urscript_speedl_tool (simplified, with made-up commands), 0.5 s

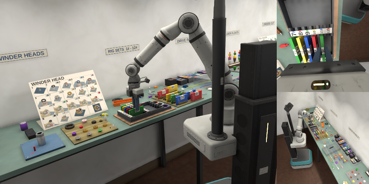R -51 448 1199, 0 100 0, 56 0 -83, 14. Base. Camera 509, -2 28 96, 100 8 0

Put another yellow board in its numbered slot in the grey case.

speedl(in_tool([0.163, -0.069, -0.055, 0.00, 0.00, 0.00]), a=5)
rq_move(207)
set_base([0.000, 0.000, 0.000])
